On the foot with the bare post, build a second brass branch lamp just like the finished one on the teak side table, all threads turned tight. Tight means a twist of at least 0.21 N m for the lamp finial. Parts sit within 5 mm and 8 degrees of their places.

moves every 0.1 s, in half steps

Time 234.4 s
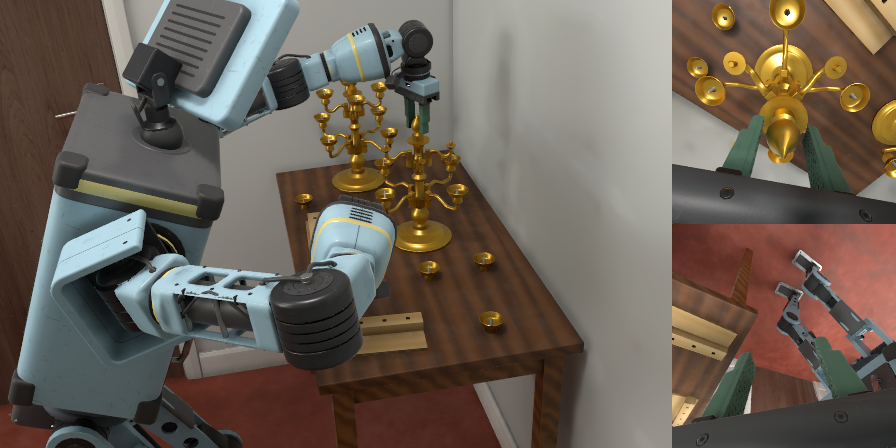C530 R480712521473595516439496421060e483648437 L532697683501600500438501579040e458658666

L500500500502392499500
L500500500500392500500
L500500500500392500500e500496500
L500500500500392500500
L500500500500392500500
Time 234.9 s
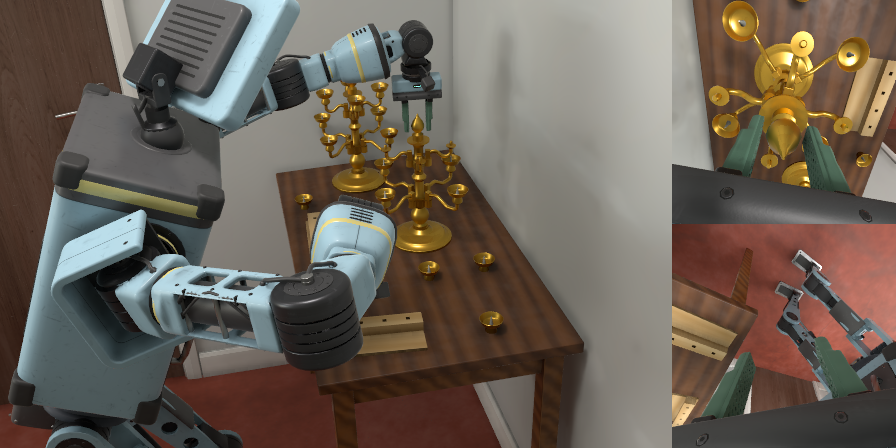C530 R480712521472595516439496421060e483648437 L532697683502600501400502490040e458658667

L500500500500394500500
L500500500500394500500
L500500500500392500500
L499500498498392501500e502496499
L500500500500392500500
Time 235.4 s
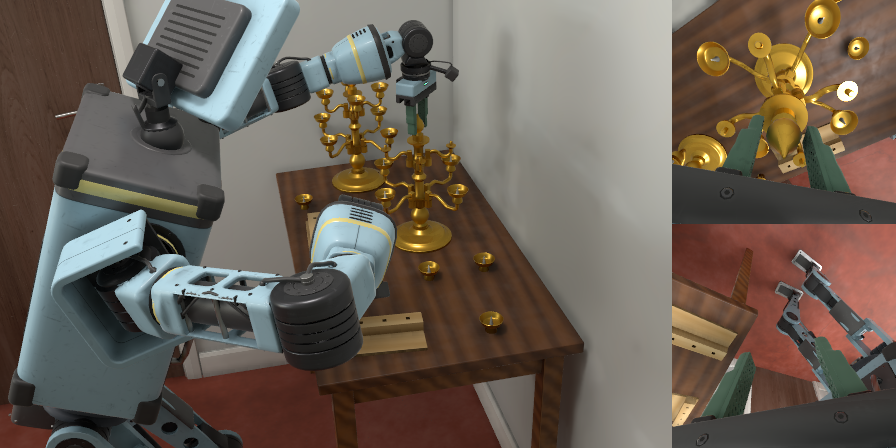C530 R480712521473595516439496421060e483648437 L532697683501600500454501411040e458659666

L500500500500392500500
L500502500500392500500
L500500500500392500500
L500500500500394500500e498498501
L500500500500400500460
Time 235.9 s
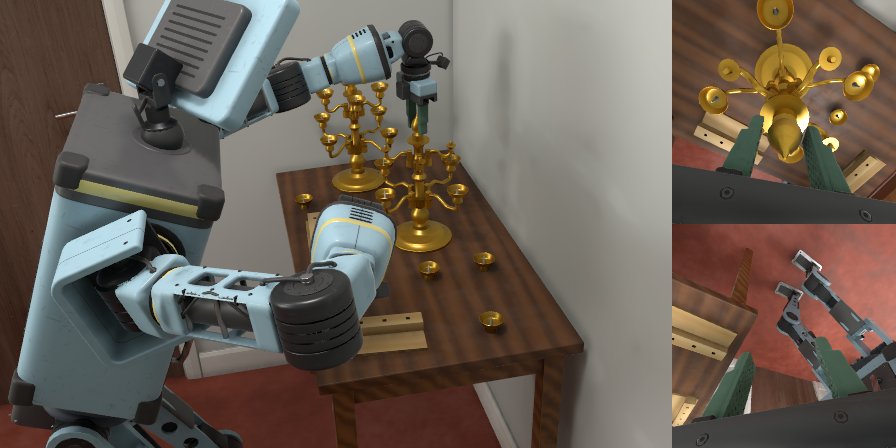C530 R480712521473595516439496421060e483648437 L532697683501600500549499413040e458660666

L500498500500438500500
L499500498500476500500
hold
hold
hold
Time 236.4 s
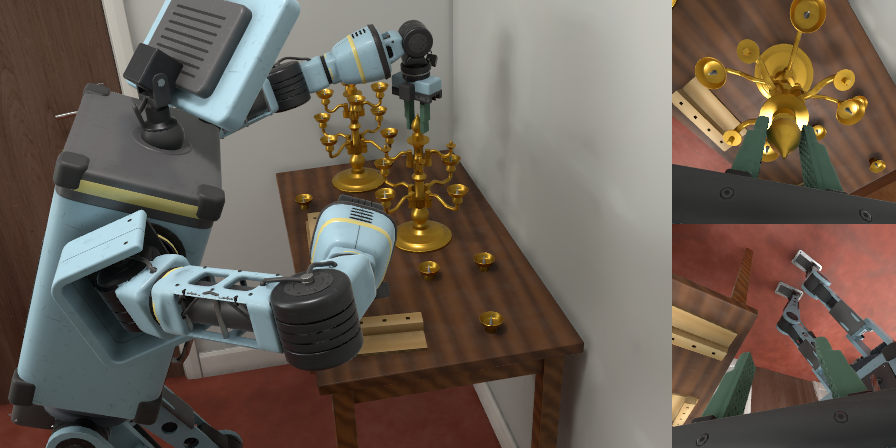C530 R480712521473595516439496421060e483648437 L533696683502600500572499431031e458660667

L500500500500550500500
L500500500500598500500
L500500500500616500500
L500500500500616500500
L500500500500618500500e500492500
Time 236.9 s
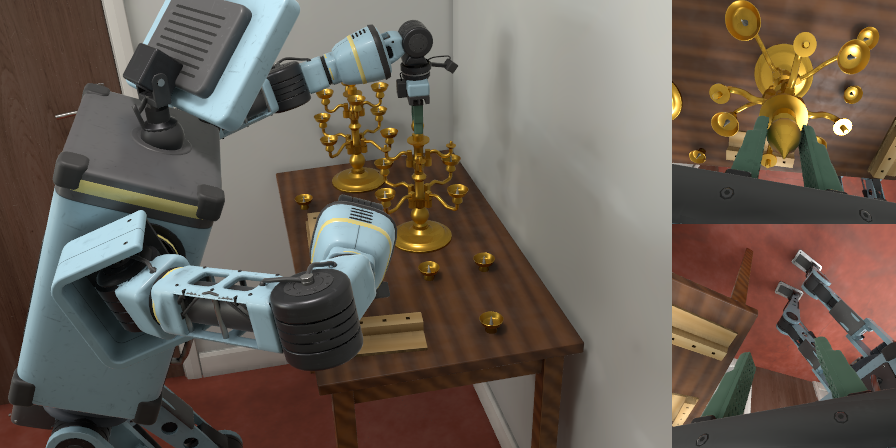C530 R480712521473595516439496421060e483648437 L533696683502600500492500400031e458660666

L500500500500618500500
L500500500500618500500
L499500498500618500500
L499500498500618500500
L499500498500618500500
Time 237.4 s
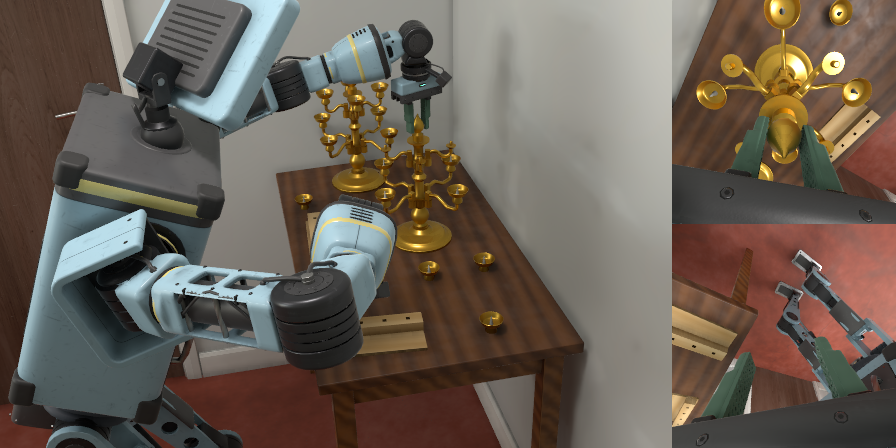C530 R480712521472595516439496421060e483648437 L533697683502600500408502461031e458659666

L499500498500618500500e498494501
L499500498500612500500
L499500498500570500500
L499500498500526500500
hold
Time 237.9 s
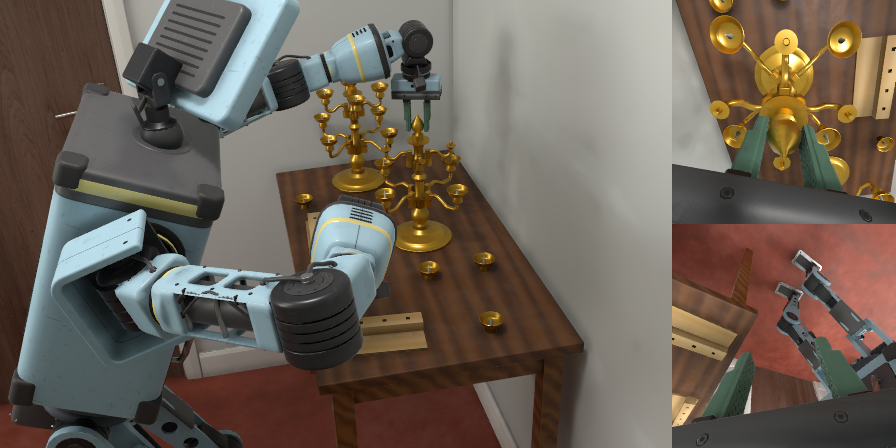C530 R480712521473595516439496421060e483648437 L533697683502600500403501522031e458659666

L497500500500504500500
hold
hold
L497500500500502500510
hold
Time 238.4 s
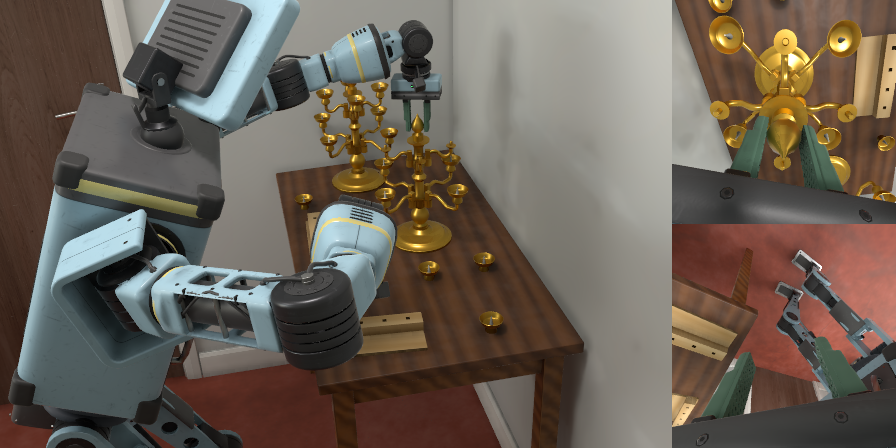C530 R480712521472595516439496421060e483648437 L532697683502600501403501523039e458659667

hold
L500500500
L501496502
L501476502
L500452497
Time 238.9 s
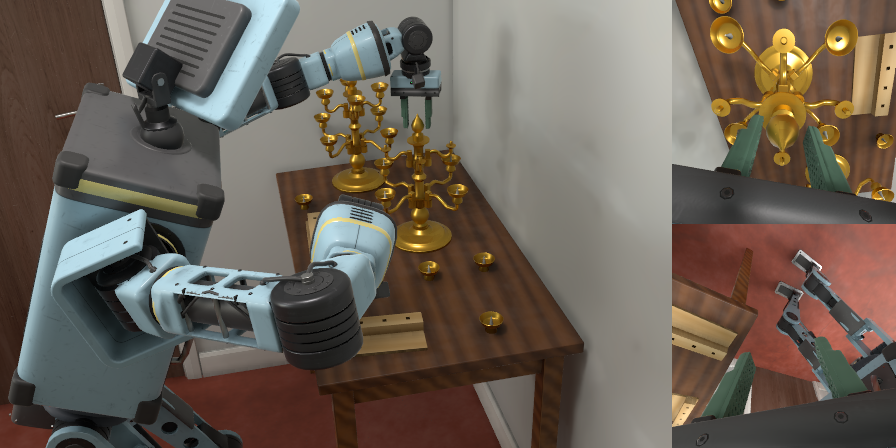C530 R480712521472595516439496421060e483648437 L532693683502600500403502524041e458658666

L501438489500496500500
L501446476500490500500
L502494452500480500500
L502548428501474502527e484532521
L501582423501470502500e487546521
